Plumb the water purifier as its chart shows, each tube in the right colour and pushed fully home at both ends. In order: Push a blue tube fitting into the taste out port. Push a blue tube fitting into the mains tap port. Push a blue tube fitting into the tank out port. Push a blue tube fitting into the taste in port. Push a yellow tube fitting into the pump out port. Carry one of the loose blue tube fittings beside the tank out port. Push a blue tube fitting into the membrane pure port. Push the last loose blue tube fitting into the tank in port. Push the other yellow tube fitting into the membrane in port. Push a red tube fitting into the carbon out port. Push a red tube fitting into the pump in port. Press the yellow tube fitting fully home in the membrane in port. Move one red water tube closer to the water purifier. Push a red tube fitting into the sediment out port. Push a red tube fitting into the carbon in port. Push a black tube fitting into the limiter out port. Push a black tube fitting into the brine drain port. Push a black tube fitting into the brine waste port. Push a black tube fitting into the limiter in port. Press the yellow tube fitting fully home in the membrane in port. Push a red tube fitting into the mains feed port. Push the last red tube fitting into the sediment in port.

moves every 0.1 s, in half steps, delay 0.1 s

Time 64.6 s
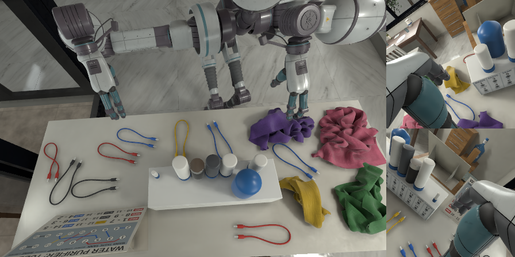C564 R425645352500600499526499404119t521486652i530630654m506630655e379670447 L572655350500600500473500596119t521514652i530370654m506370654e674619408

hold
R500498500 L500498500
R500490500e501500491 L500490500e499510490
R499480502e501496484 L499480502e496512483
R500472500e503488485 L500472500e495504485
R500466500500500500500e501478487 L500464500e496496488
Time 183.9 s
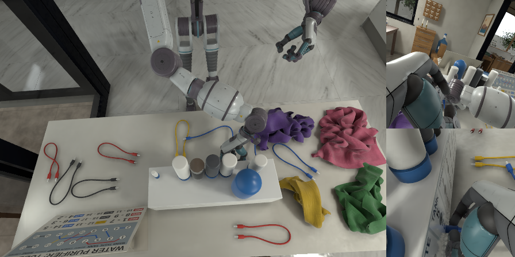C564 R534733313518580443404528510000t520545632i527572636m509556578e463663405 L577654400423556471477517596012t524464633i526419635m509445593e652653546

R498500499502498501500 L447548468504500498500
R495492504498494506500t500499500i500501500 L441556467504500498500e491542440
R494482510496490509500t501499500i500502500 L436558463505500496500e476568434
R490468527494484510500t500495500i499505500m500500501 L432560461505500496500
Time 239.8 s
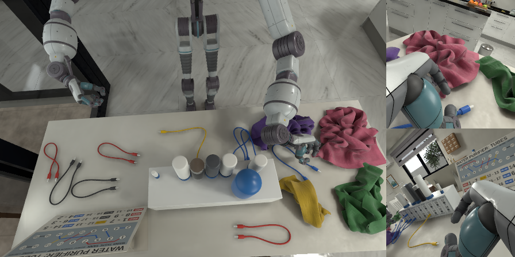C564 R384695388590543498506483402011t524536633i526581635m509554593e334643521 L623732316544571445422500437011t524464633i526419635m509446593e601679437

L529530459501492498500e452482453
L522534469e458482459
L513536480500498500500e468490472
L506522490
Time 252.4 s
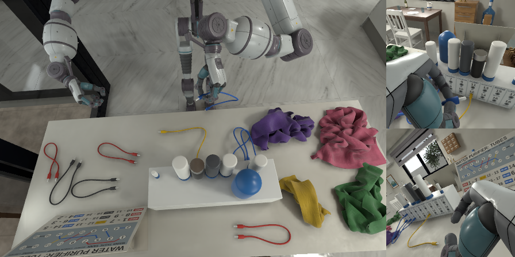C564 R384696388590543497505483402011t524536633i526581635m509554593e334643521 L503671364459586468438500579000t525458633i527431636m508444578e609673437

L563576498501478498500e535524553
L566574493501474498500e526522548
L567568484500468500500t501488494i502511493e516520539
L567564477500464500500t502486493i503514492e505520529
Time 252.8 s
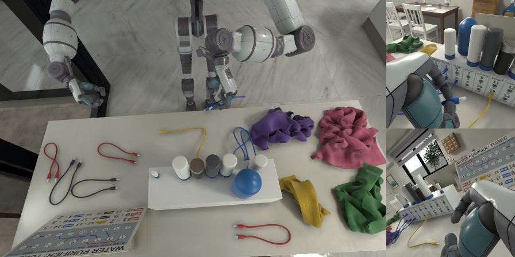C564 R384696388590543497505483402011t524536633i526581635m509554593e334643521 L515685364465586463428500569000t525458633i527431636m508444578e615677446

L558556469501462498500t502484492i503516490e488520516
L549550465501462498500t502482491i503518489e475520503
L536546459501462498500t503479489i502520487e462522490
L526544452501460498500t503477488i502522485e449524479
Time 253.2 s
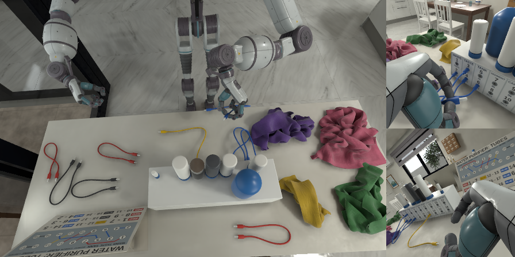C564 R384696388590543497506483402011t524536633i526581635m509554593e334643521 L529699357477586454411500545000t524458633i529431636m508444578e612682450

L514536445501460498500i504521485e435520468
L505532441504462498500e427516462
L497530441504464498500e423512457
L494528444503466499500e424508459
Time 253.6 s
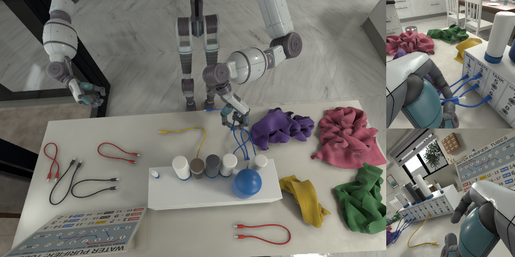C564 R384696388590543498506483402011t524536633i526581635m509554593e334643521 L533706346489587451402500522000t524458633i527430636m508444578e601685445

L493530448501470498500e430504465
L494530451501476498500e437502469
L495534459501482498500e451500476
L496536469500488500500
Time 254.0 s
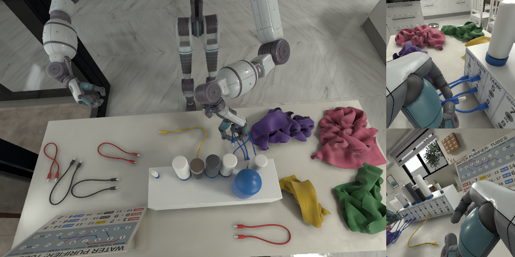C564 R384696388590543498506483402011t524536633i526581635m509554593e334643521 L533714334501588452400500498000t524458633i527430636m508444578e585687436

L498528477
L498522484
L500514493500500500500
Lt504481490i504519488
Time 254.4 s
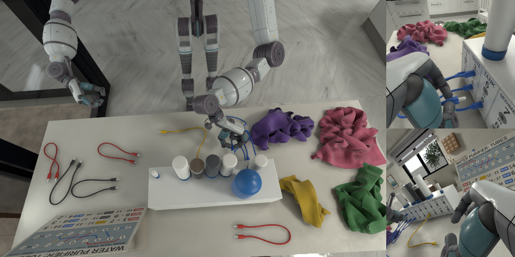C564 R384696388590543498506483402011t524536633i526581635m509554593e334643521 L533720330503588452400500494000t524458633i527430636m508444578e581687436

Lt503485493i503515491m500499498
L500500500t502489495i502511493
Lt502490495m500500499
Lm500501501
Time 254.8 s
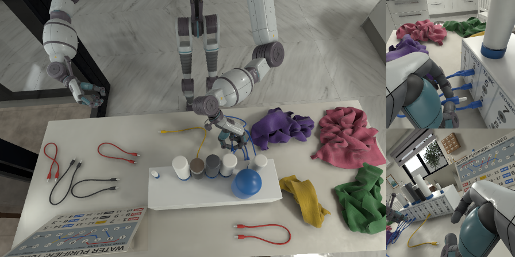C564 R384696388590543498506483402011t524536633i526581635m509554593e334643521 L533720330503588452400500494001t524458633i528430636m508443577e581687436

hold
hold
hold
L502496482503496499500
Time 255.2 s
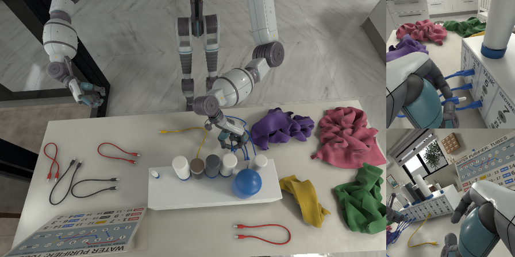C564 R384696388590543498506483402011t524536633i526581635m509554593e334643521 L533720330503588452400500494000t524458633i527431636m508444578e581687436

L505492463506492502500
L506492454506494502500t502488494m500500501
L505496458504496500500t503486493i503514492e481478471
L502498471t503484492i503516490e488484478
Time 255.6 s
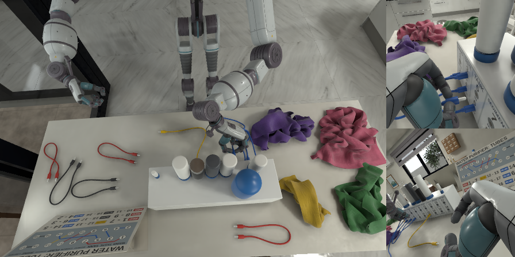C564 R384696388590543497506483402011t524536633i526581635m509554593e334643521 L534719323504589455400500491000t524458633i527430636m508444578e577685431

L502496482t503482491i504518489e491490487
L500500488i502517489e494496494
L500496488t502486493i501514491m500500499e495494492
L500500493t502489495i502510494
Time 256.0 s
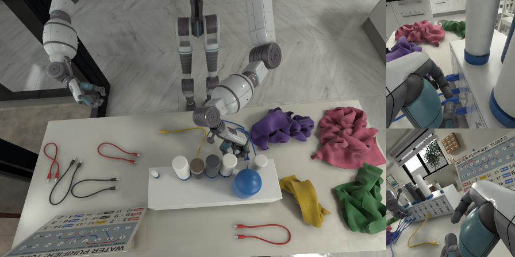C564 R384695388590543498506483402011t524536633i526581635m509554593e334643521 L534719318505589456401500490000t524458633i527430636m508444579e575682428

Lt502487494i501513492
Lt503485493i499516490
Lt503486493i502515491
Lt503489495i502512493
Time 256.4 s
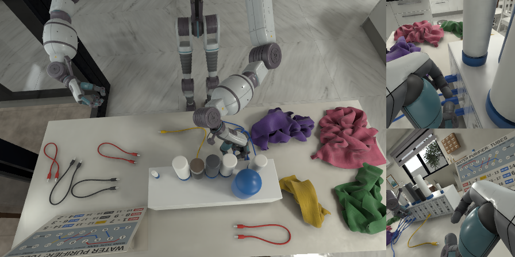C564 R384696388590543498506483402011t524536633i526581635m509554593e334643521 L534719318505589455401500490000t524457633i528430637m508444578e575682427

Lt503487494i501515491
Lt503484492i501517489m500500501
Lt503482490i499519487
Lt504481489i496521485
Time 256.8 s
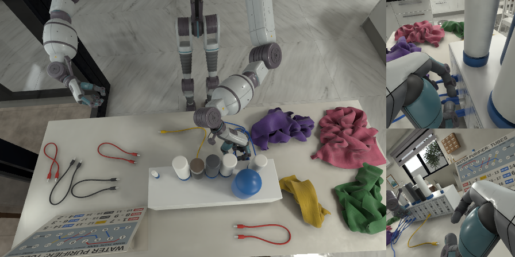C564 R384695388590543498506483402011t524536633i526581635m509554593e334643521 L535719318505589455401500489000t523457633i533430637m508444578e575682427

Li501521486
Lt506484491i502517489m500500499
Lt506487493i502513492
Lt505488494i502511493
